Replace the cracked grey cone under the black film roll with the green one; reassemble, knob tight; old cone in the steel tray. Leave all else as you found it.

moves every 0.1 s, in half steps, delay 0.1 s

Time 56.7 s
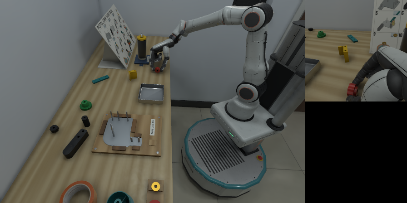C544 R510650478491579439401497511013t520542676i521590679m509564589r486561579l469560572e614562448

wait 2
R501500497
R501504497
R502506499
R502506499
R502506499
R500506500
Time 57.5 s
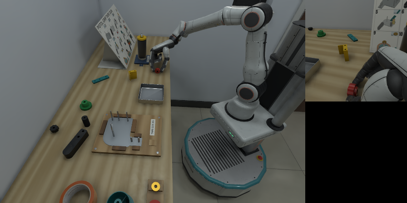C544 R510651478491579439401497511013t520542676i521590679m509564589r486561579l469560572e614562448

R500506500
R501498497t501512497i502488496
Rt500512497i502487496
hold
Ri502488497
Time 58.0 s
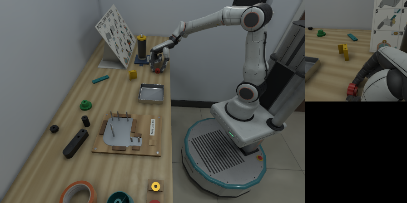C544 R510652478491579439401497511013t521542676i522589678m509564589r486561579l469560572e613562448

hold
hold
R500496500t501507498i501492498
Rt500501500i500499500
R502496499t500499500i500501500
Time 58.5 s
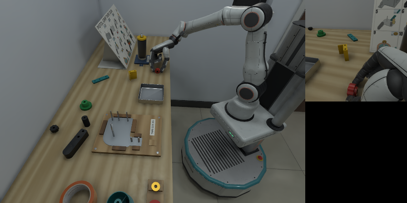C544 R510651478491579439401497511013t520542676i522590678m509564589r486561579l469560572e614562448

Rt500499500i500501500
Rt500498500i500502500
Rt501498500i500502500
Rt501493500i500507500m500498504r500499502l501498503
Rt501492500i500509500m500499506r500499505l500498504
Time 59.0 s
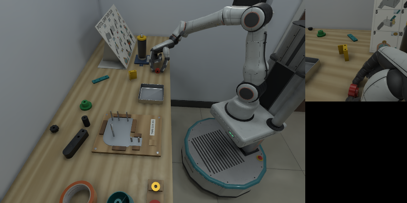C544 R510651478491579439401497511018t521539677i522593678m509564589r486561579l469560572e614562448

Rm500498510r500496507l501497508
Rm500499510r500498508l500499505
R501496497m499500509r500500505l500500504
R502486499m500500503r500500506l501500502
R505470502500502500500m500501503r500500503l501500502
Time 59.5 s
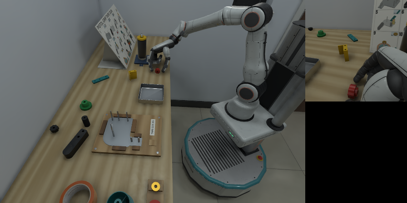C544 R510650478491579439401497511029t521532676i522602679m509561603r486558589l469557581e614562448

R510448511500508500500r500500503l501500502
R514436516500516500500t500497500i499502499r500500502l500500502
R514442522502526499500t500492500i499508499l500499502
R513460525503534497500t500488500i499512500
R511470524503536497500i500509500l501499501
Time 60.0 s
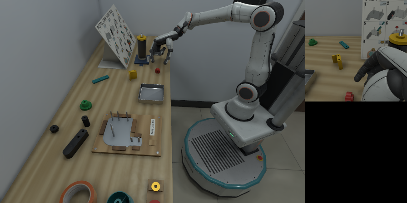C544 R512637483482579442404498526037t521526677i521607678m509562605r486557594l469556584e620559442

R508476523501536497500
R506478523501536497500
R504478524504536499500
R502478523506538498500
R500478523505538496500
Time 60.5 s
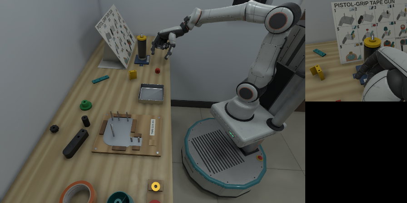C544 R513631491465581452418499558047t521519676i521614678m509562605r486557594l470555584e630557431

R498480524503536497500
R498482524503536497500
R495482523505538496500
R494480524505538496500
R491482522504534499500
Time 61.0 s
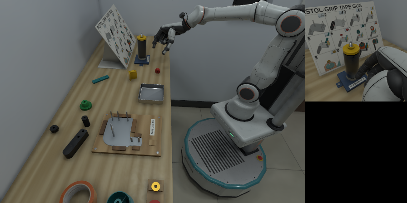C544 R512626498454583469444500583047t521519676i521614678m509562605r486557594l470555584e637557423

R489482523504534499500
R487484522503534497500
R487484522503532497500
R483486523503532497500
R480486526503536497500
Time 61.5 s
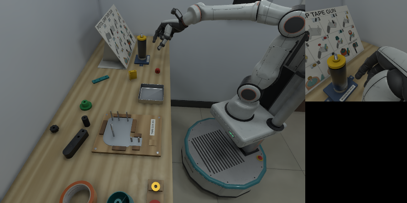C544 R508621506448584486473499596047t521519676i521614678m509562605r486557594l470555584e639557423

R465488527503536497500
R445488526503534497500
R430496519503526497500
R421504511503514497500t500503500
R432508505502506499500t500507500i500495500
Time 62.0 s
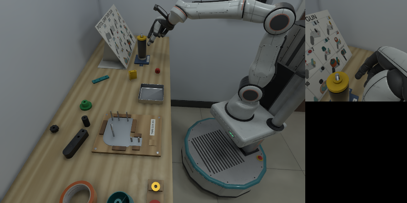C544 R495619513448586503501498600047t521519676i521614678m509562605r486557594l470555584e626557430

R454506502t500507500
R478502499t500505500i500495500
Rt500504500i500495500
R500500500t500503500i500495500
Rt500504500i500496500
